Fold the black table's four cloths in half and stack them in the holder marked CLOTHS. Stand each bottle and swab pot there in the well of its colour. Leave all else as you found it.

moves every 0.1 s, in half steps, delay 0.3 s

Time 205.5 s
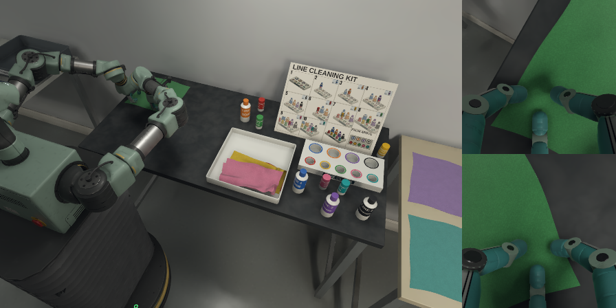C550 R422731523521590538522534408028t500477647i520511647m482508646e450672443 L382731540509590543576466555029t500523646i520488647m482491646e314656490

R489500462492500503500m495507501 L486498463492500503500
R489500462490500503500m495507502 L487500461492500503500m496496502
R487500461490500503500m495507502 L485500460490498503500
R487500461490502503500m495507502 L486500458490498503500m496496502
R489500462492502503500 L486500458490500503500
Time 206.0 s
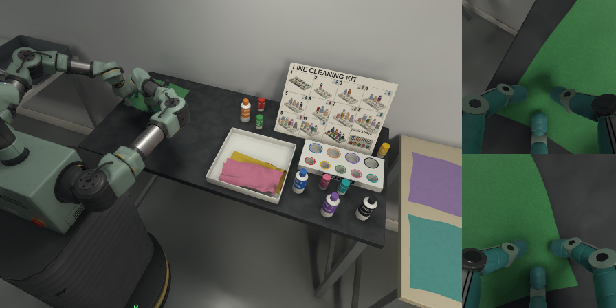C550 R420731517519592534521530407029t500477647i520511647m481509646e452671441 L380731534507592539577470557029t500523646i520488647m482490646e312654490

R488500463492500503500m494507503 L488500459492500503500m495495502
R488500463492500503500m494507503 L487500461492500503500
R488500463492500503500 L488500463492500503500m495494502
R489500466492500503500m494507503 L488500465492500503500m494494502
R491502469493500502500 L489500468
